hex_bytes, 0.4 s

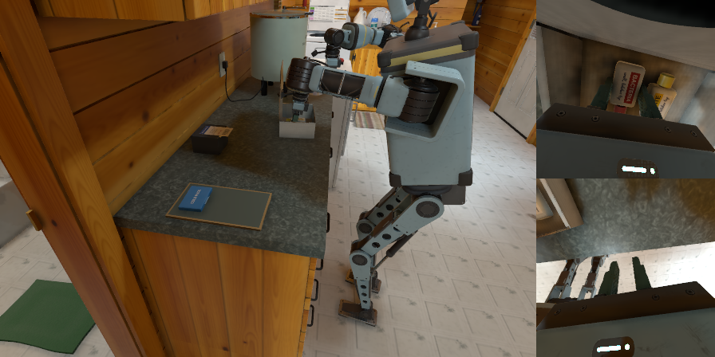R 306 413 1471, 1 100 0, 10 0 100, 24. L 123 540 1242, -14 99 0, 9 1 100, 44. Base. Camera 564, 1 56 83, 100 -1 0

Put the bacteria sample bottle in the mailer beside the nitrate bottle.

800800800800800800C717FE7FE8018008008007C8800800800
